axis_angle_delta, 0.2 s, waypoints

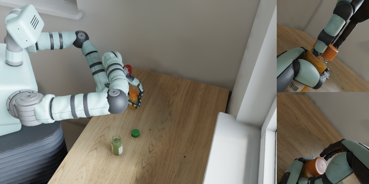R 574 -129 100, -1 0 -100, 71 -70 -1, 49, tips 13 8 105, 18 70 105, 4 70 105. L 573 -169 48, 3 -99 -12, -100 -3 0, 0, tips 14 -38 99, 18 -46 101, 5 -36 101. Camera 190 -1030 997, 30 67 -67, 91 -41 0

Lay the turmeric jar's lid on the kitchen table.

right position: 0.0 0.0 0.0; rotation: -0.78 0.55 0.28 0.1; gripper: 3.9; thumb: 0.0 0.5 0.0; index: 0.0 -0.5 0.0; middle: 0.0 -0.5 0.0
left position: -0.1 0.0 -0.1; rotation: -0.81 0.47 -0.34 0.2; thumb: -0.1 -2.3 -1.3; index: -0.1 1.0 -0.4; middle: 0.0 0.5 -0.3
